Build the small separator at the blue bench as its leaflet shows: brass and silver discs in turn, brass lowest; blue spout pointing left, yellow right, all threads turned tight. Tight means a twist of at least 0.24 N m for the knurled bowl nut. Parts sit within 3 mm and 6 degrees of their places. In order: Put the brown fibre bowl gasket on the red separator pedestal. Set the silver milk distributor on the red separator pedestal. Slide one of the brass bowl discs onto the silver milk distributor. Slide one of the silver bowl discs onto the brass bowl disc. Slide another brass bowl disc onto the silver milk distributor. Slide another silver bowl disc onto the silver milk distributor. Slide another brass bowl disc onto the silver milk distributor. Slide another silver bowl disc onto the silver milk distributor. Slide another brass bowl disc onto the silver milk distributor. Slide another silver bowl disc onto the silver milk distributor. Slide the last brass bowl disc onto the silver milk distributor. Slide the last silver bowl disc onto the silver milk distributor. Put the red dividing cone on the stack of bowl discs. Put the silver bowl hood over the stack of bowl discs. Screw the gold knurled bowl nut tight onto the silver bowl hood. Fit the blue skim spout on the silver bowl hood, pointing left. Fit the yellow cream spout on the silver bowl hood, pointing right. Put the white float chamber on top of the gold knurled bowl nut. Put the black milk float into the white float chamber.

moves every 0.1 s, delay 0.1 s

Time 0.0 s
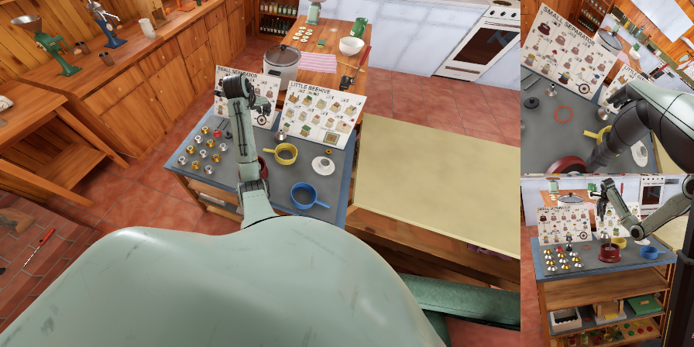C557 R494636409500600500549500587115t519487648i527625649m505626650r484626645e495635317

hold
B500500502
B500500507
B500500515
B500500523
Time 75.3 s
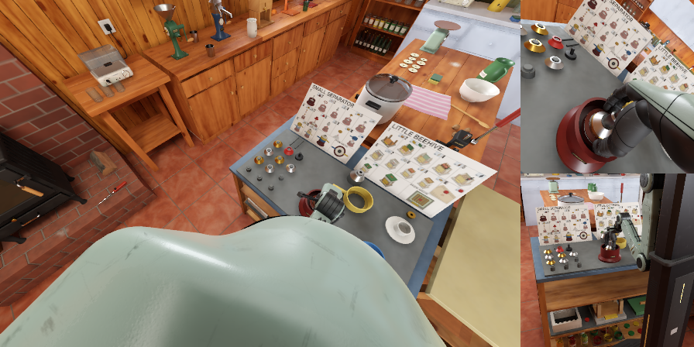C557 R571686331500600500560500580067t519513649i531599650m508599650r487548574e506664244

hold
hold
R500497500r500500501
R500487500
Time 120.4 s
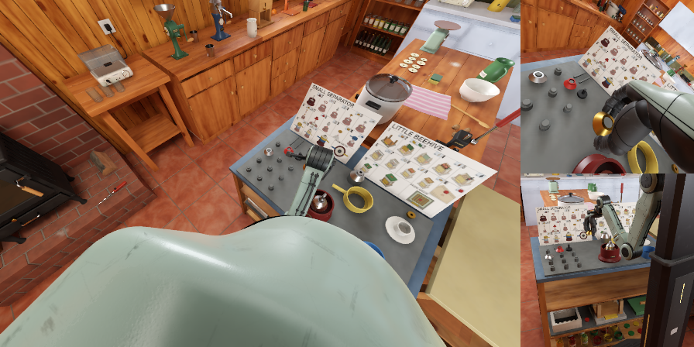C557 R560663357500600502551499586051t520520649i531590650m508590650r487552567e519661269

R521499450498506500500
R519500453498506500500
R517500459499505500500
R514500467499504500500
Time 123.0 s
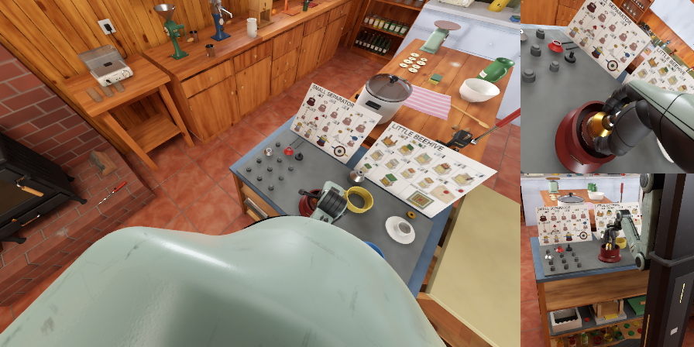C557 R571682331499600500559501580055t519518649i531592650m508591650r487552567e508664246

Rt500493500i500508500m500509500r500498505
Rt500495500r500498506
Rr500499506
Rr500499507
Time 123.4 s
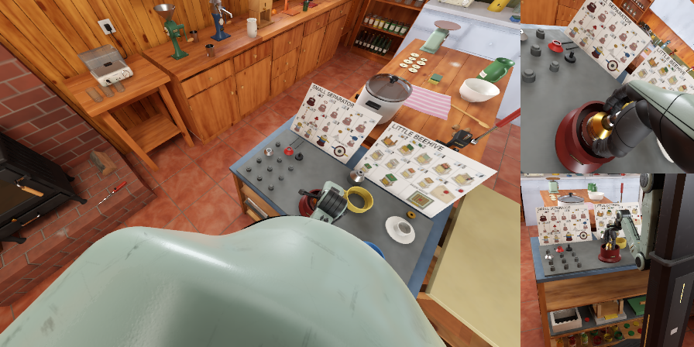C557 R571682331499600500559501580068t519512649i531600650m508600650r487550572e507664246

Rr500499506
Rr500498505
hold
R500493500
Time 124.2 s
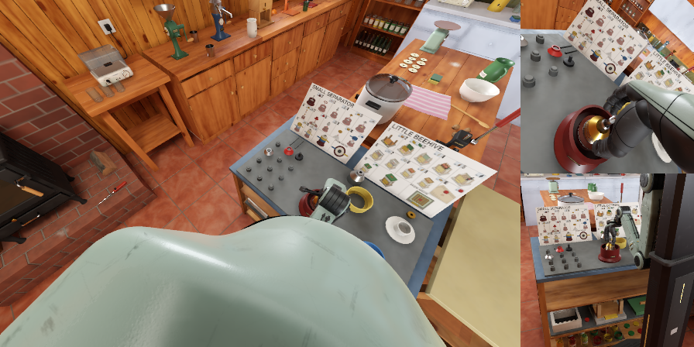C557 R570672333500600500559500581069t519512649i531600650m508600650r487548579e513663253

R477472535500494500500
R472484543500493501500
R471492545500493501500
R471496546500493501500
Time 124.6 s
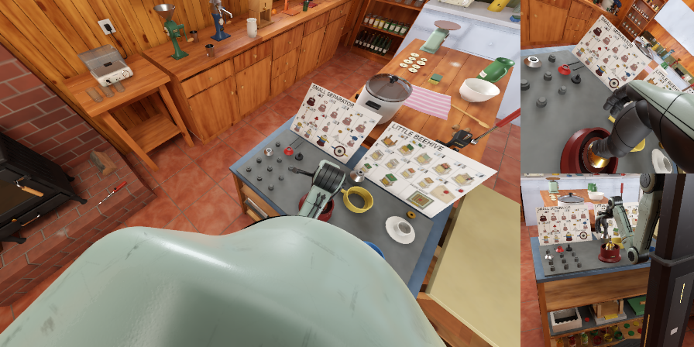C557 R561662346500600499553500585069t519512649i531600650m508600650r487548579e518662263

R470498546501493500500
R470500546501493500500
R470502546501492501500
R470504546501492501500
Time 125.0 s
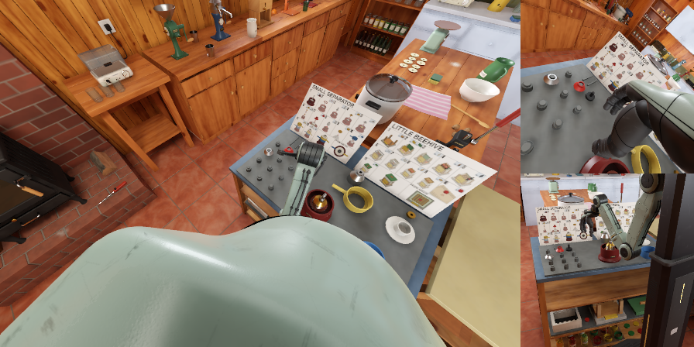C557 R546661369500600499542501591069t519512649i531600650m508600650r487548579e518658279

R471505546501493500500
R471507546501493500500
R471510545502493500500
R471513544502493500500
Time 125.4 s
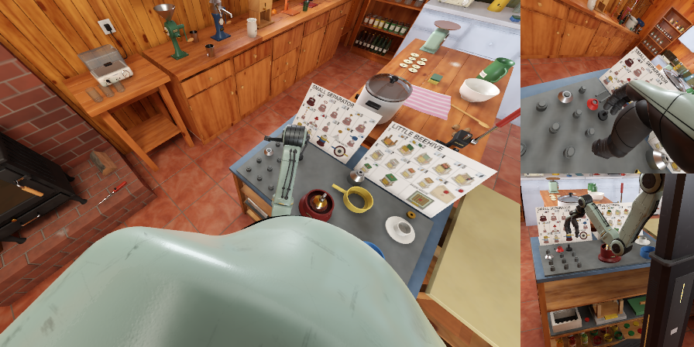C557 R533663389500600498532501595069t519512649i531600650m508600650r487548579e515654291

R472517544501493501500
R474522542501493501500
R475528539502494500500
R479535534502495500500
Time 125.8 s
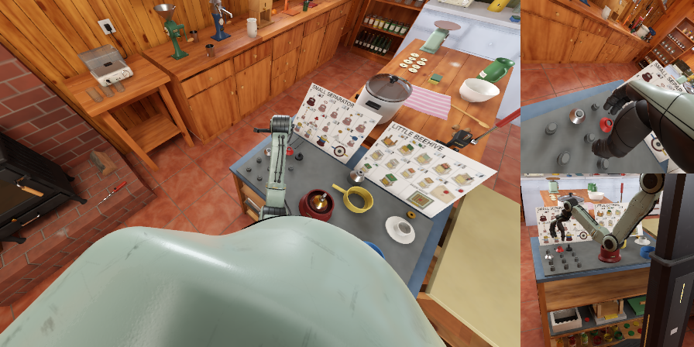C557 R520672408500600498521502598069t519512649i531600650m508600650r487548579e512648301

R484542526502496501500
R489543517502497501500
R495536508
R499524502
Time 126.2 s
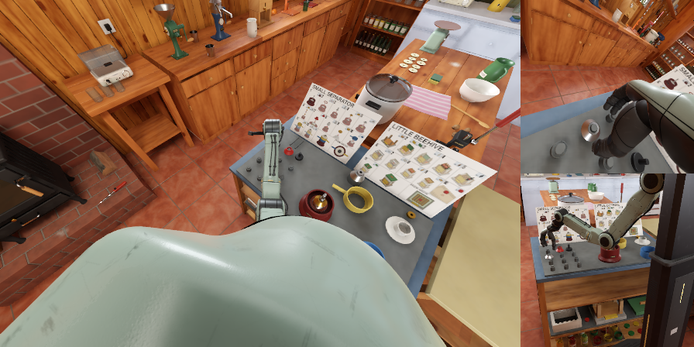C557 R513689418500600499516501599069t519512649i531600650m508600650r487548579e511647304

R501512500
hold
hold
hold
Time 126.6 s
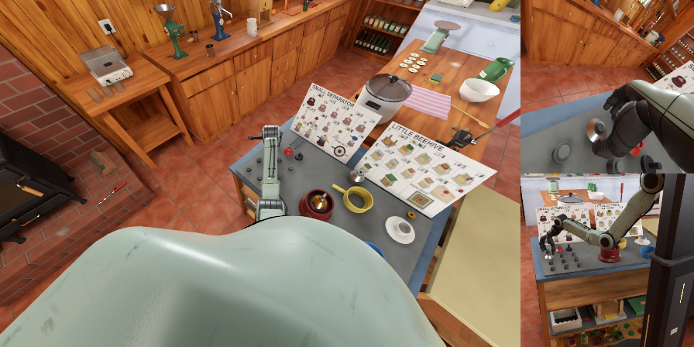C557 R513693419500600500516500599069t519512649i531600650m508600650r487548579e511647303

hold
R502511499t500502500i500498500m500498500
R503521500i500499500m500499500
R502524500t500505500i500497500m500497500r500501499
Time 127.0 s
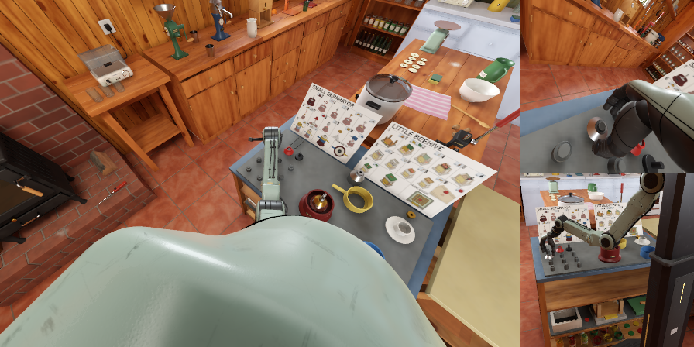C557 R514698419500600500516500599067t519513649i531599650m508599650r487548579e511648303

R501521500t500502500r500501500
R500513499t500503500
Rt500500499r500500501
Rt500499500
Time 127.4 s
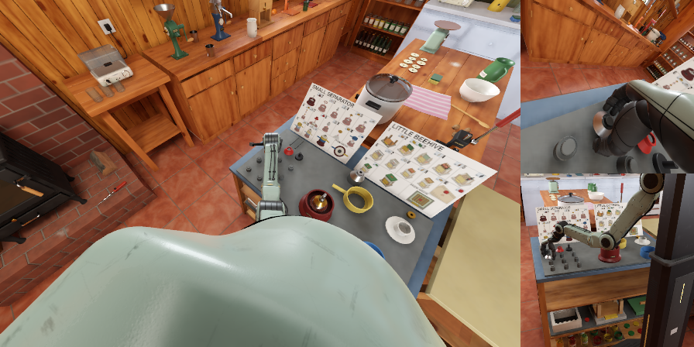C557 R514704419500600500516500599062t520516649i531597650m508597650r487549579e511648302

Rt500499500
Rt500502500i500498500m500498500
Rt500505500i500495500m500495500
Rt500505500i500495500
Rt500505500i500495500m500495500
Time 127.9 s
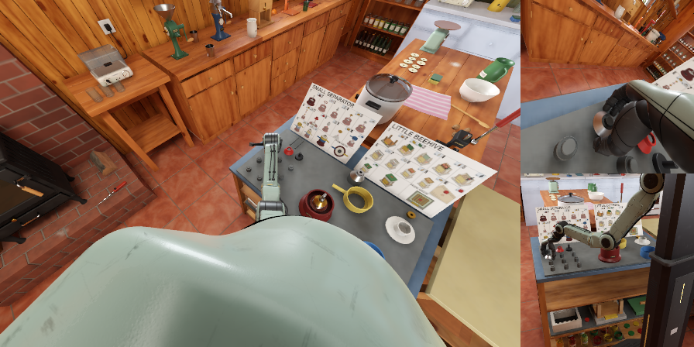C557 R514704419500600500516500599056t520518649i531593650m508593650r487549580e511648302

Rt500504500i500495500m500495500
Rt500499500i500499500m500495500
Rt500501500i500499500m500499500
Rt500506499i500498499m500499499r500500499
Rt501511499i499496499m500498499r500500496
hold
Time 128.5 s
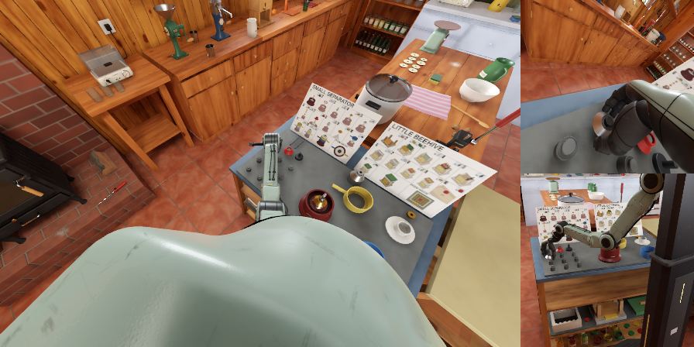C557 R514704419500600500516500599053t519519649i531591650m508591650r487549580e511648302

R500498500i499495500m500496499r500500496
R500488500m500495499r500500497
R501476499t500508499r500500497
R504465495r500500497
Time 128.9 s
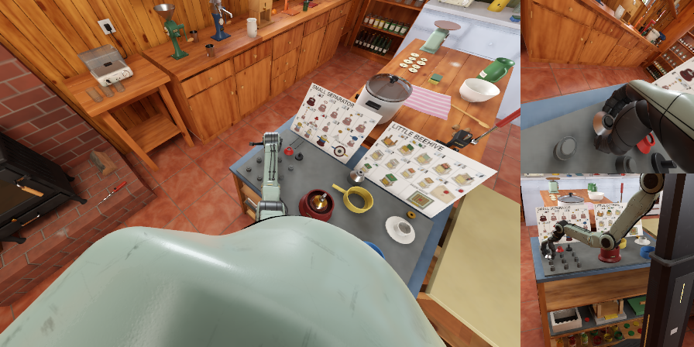C557 R514700419500600500516500599051t520521649i531591650m508591650r487549574e511648302

R507458489500502500500r500501497
R512458481500503500500
R517461473499504500500i500495499r500501497
R521467467499505500500
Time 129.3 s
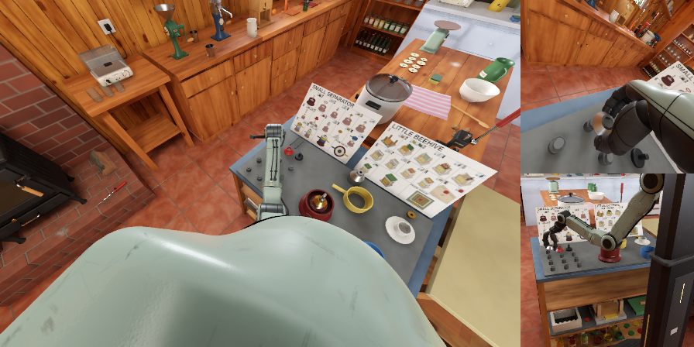C557 R518683412500600501519499598051t519520649i531591650m508590650r487550571e512650298

R523472464499506500500t500509499m500496499r500501497
R525478461498506500500
R526482459498506500500
R526485458499506500500
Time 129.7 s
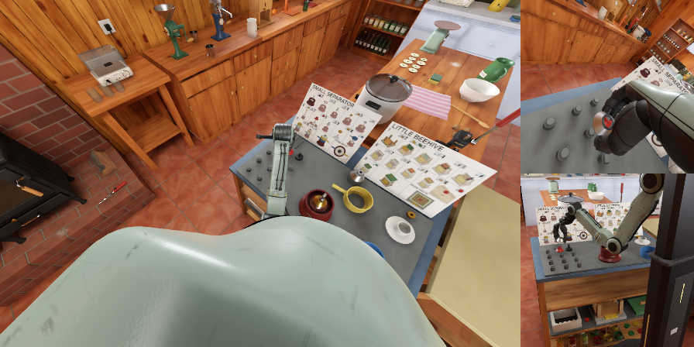C557 R529671396500600501528499596051t519520649i531590650m508590650r487551568e515655288

R527488458499507500500
R528490457498507500500
R528492457498507500500
R528493457499507500500
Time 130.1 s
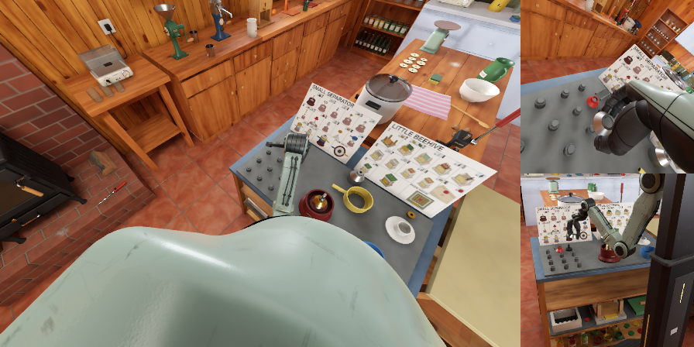C557 R541665377500600501538499593051t519520649i531590650m508590650r487551568e517659278

R528494457499507500500
R528496456499507499500
R528497456499507499500
R528498456499507500500
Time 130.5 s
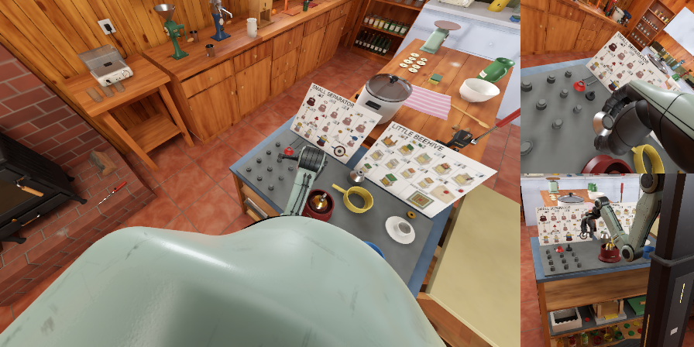C557 R553663358500600501547499588051t519520649i531590650m508590650r487551568e517662266

R528498457499507500500
R526499458498506500500
R525500461498506500500
R521500468499505500500
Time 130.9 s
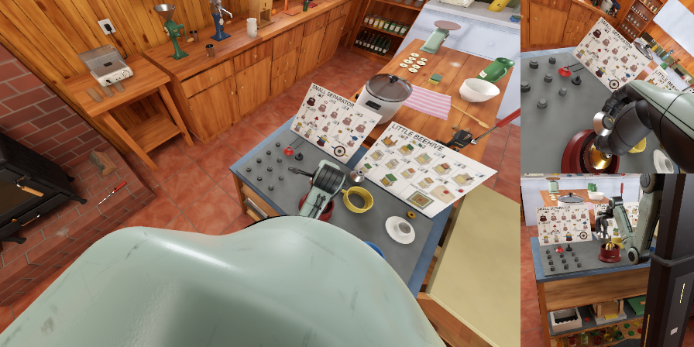C557 R565662340500600501556499583051t519520649i531590650m508590650r487551568e516663258

R515500476499504499500
R508501487
hold
hold
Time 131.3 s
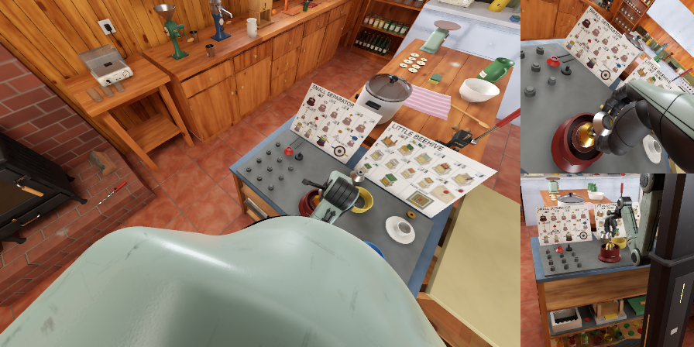C557 R571662331500600501559499581051t519520649i531590650m508590650r487551568e515663255

hold
R501511500499500501500t502509499r500501500
R501524501
R501533501
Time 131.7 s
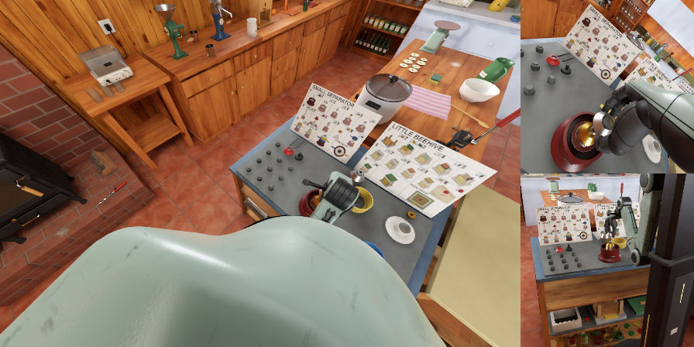C557 R571666331499600499559501580051t520520649i531590650m508590650r487551568e514663253

R500536500500500500500
R500531499
R500522500
R500511500
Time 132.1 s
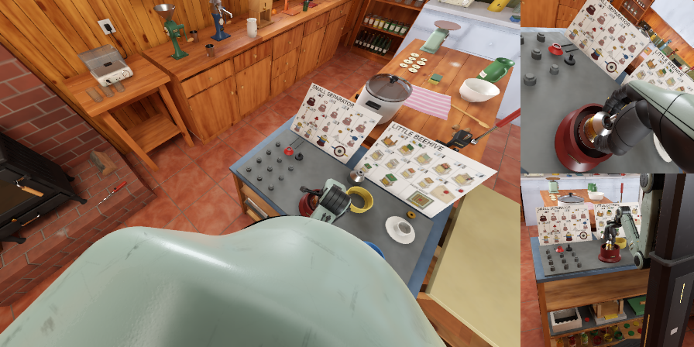C557 R571680331499600499559502581051t520520649i531590650m508590650r487552568e509664247

R499504500
hold
R500500500
Rt500507500i499497500m500497500
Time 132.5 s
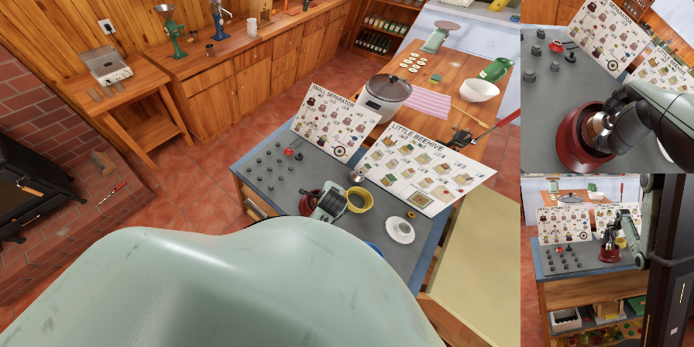C557 R571682331499600499559501581051t520520649i531590650m508590650r487552568e508664247

Rt500502500i500499500m500499500
Rt500499500i500501500m500501500
hold
Rt500499500i500501500m500501500
Rt500499500i500501500m500501500
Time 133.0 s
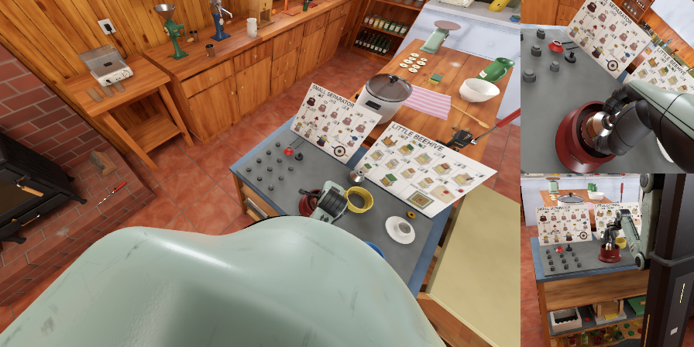C557 R571682331499600499559501580055t520518649i531592650m508592650r487552568e508664247

Rt500497500i500503500m500503500
Rt500494500i500507500m500507500r500499503
Rt500494500i500507500m500508500r500499506
Rr500499506
Rr500499507
Rr500499506
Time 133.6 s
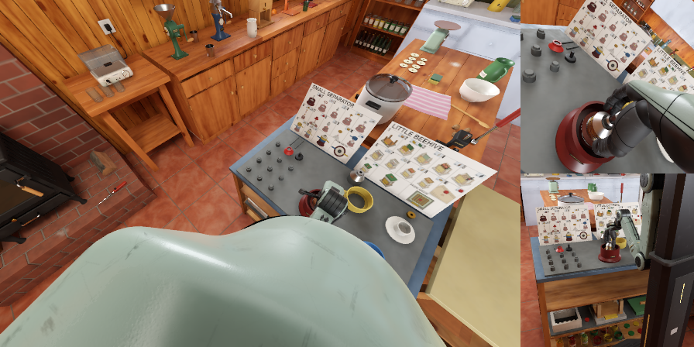C557 R571682331499600499559501580068t520512649i531599650m508600650r487551573e508664247

Rr500498505
R500499500
R500497500
R500487500
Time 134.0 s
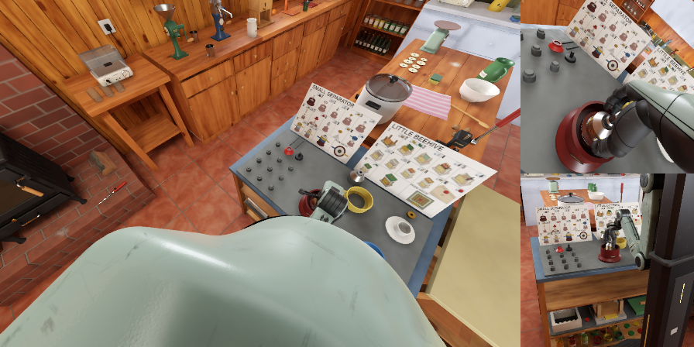C557 R571681331499600499559501581069t520512649i531599650m508600650r487548579e508664247

R500475502
R497465509500497500500
R494460520500493500500
R490467534500488500500
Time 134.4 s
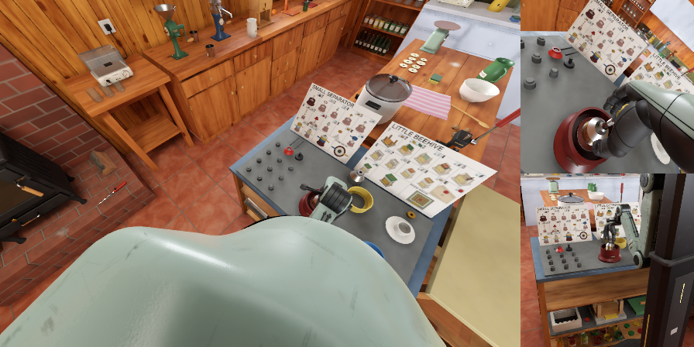C557 R570669334500600500557500582069t520512649i531599650m508600650r487548579e515663256

R487479546499484501500
R485489551499482501500
R484495553501481500500
R484499553501481500500
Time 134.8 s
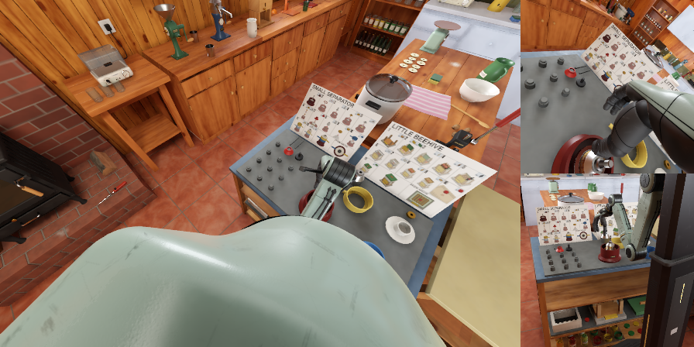C557 R564661354500600498535502594069t520512649i531599650m508600650r487548579e524659272

R484501552501481501500
R484502553502481501500
R485504553502482500500
R484507552502482500500
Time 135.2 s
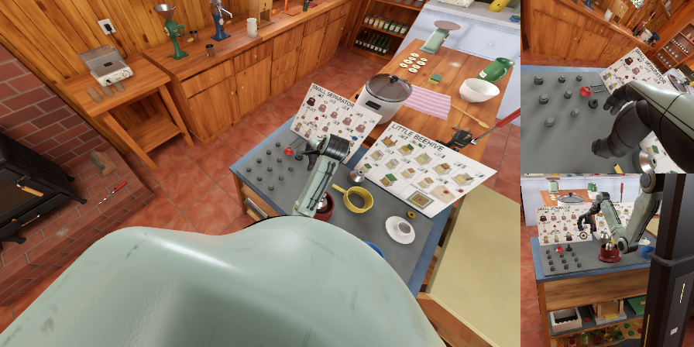C557 R558661375500600498510502599069t520512649i531599650m508600650r487548579e528655284

R484510551502482500500
R485514550502482500500
R486517548501483501500
R488522542501485501500
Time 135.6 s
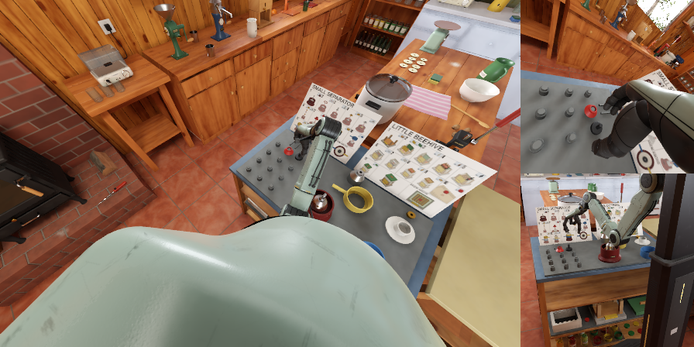C557 R550667400500600499479502598069t520512649i531599650m508600650r487548579e531645303

R489526537502487500500
R491531532503489500500
R493537526502491500500
R495540518502494500500
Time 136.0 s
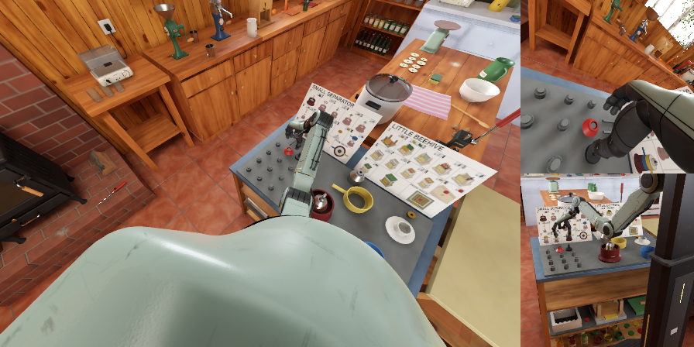C557 R545677414500600499462501592069t520512649i531600650m508600650r487548579e532639310

R497537510502497500500
R500527503
R501513500
R501504499
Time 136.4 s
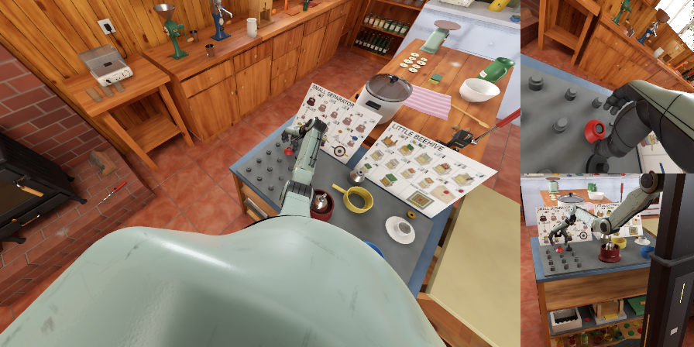C557 R544692420500600500456500590069t520512649i531600650m508600650r487548579e533635314

hold
hold
hold
R501512500t499501500i500499500m500499500
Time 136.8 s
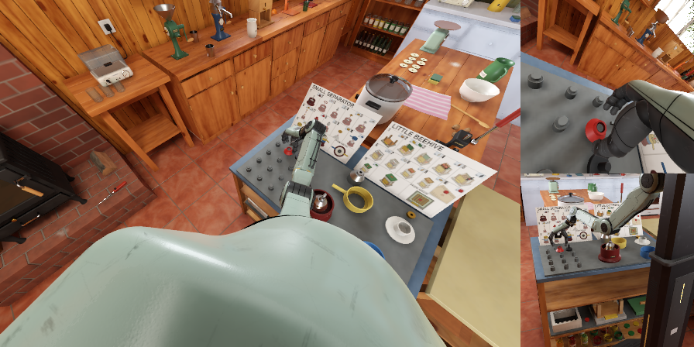C557 R544693420500600500456500590069t520512649i531600650m508600650r487548579e533636313

R502523500
R502526500t500505500i499498500m500498500r500500499
R501522500t500501500i500499500r500500501
R500513500t500501500
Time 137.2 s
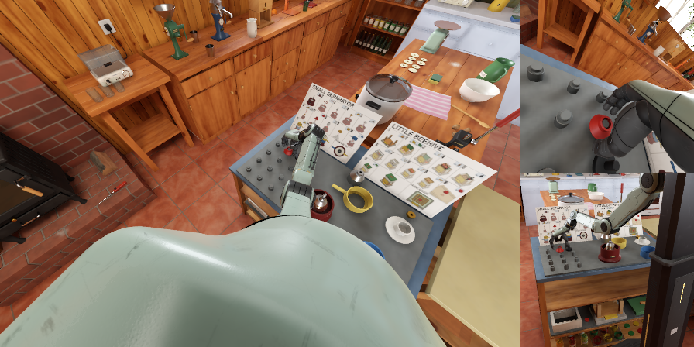C557 R544702420500600500456500590065t520514649i531598650m508599650r487548579e533635314

Rt500504500i500497500m500497500r500500499
Rt500501500i500499500m500499500r499500500
Rt500505500i500497500m500498500r500500498
Rt500501500m500498500r500500501
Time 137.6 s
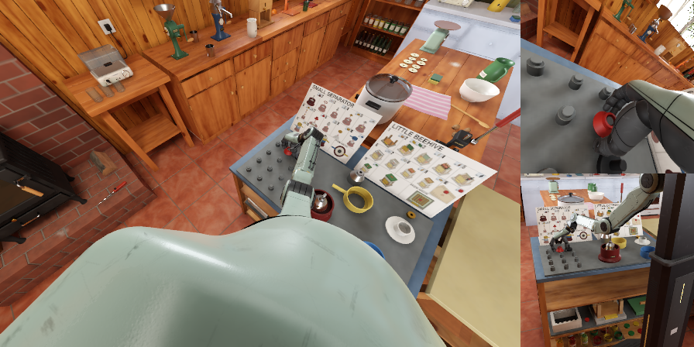C557 R544704420500600500456500590060t520517649i531596650m508597650r486548579e533635314

Rt500504500i500495500m500495500
Rt500504500i500495500m500495500
Ri500495500m500495500
Rt500499500i500499500m500495500
Rt500502500i500499500m500499500
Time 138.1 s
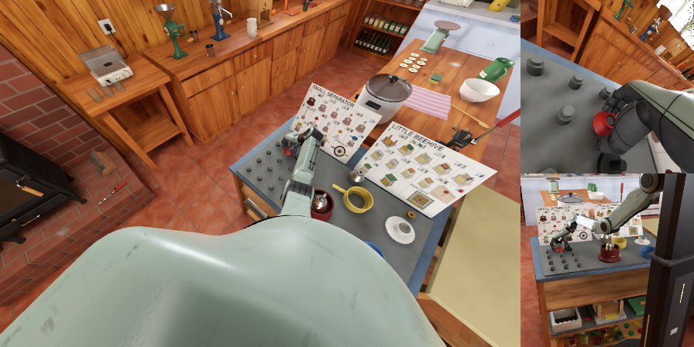C557 R544704420500600500456500590053t520519649i531592650m508592650r487548580e533635314

Rt500506499i499498499m500499499r500500498
Rt500511499i499496500m500498499r500500496
R500498500
R500488500i500495500m500495499r500500496
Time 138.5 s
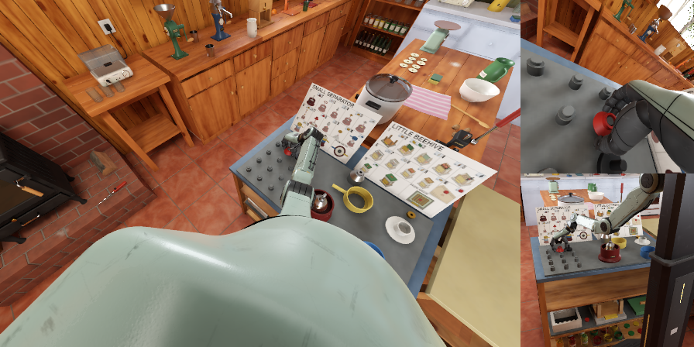C557 R544704420500600500456500590051t519521649i530592650m508591650r487548577e533635314

R501476499i500494499r500500497
R502465494500502500500r500500497
R503459488499504500500t501509499r500501497
R505460482499506500500
